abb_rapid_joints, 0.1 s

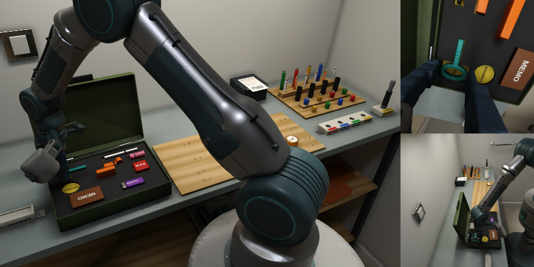R joints -33 45 94 0 40 -57, 532 324 919, 2 0 -100, -100 -1 -2, 56. Torso joints 244. Base. Camera -265 309 1572, 73 -37 -57, -44 -90 2
MoveAbsJ [-33.0,45.3,94.0,-0.5,39.6,-57.0], vmax, fine, tool0;
g_MoveTo 56.3;
Set_torso [244.3];
Set_base [0.0,0.0,0.0];

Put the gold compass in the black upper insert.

MoveAbsJ [-32.8,44.7,94.3,-0.5,40.0,-57.2], vmax, fine, tool0;
g_MoveTo 68.2;
Set_base [0.0,-0.1,0.0];
